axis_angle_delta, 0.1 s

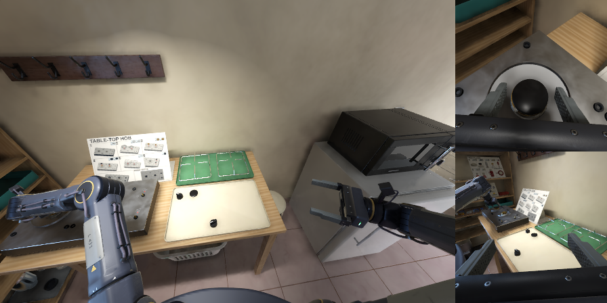R 364 -276 315, 41 90 -12, 91 -41 3, 110. L 433 805 118, 44 57 -70, 79 -61 0, 73. Base. Camera 59 2 727, 79 1 -61, 2 -100 0

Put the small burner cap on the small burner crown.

right position: 0.0 0.0 0.0; rotation: 0.49 -0.87 -0.05 0.1
left position: 0.7 -2.6 2.0; rotation: -0.01 0.03 -1.00 2.6
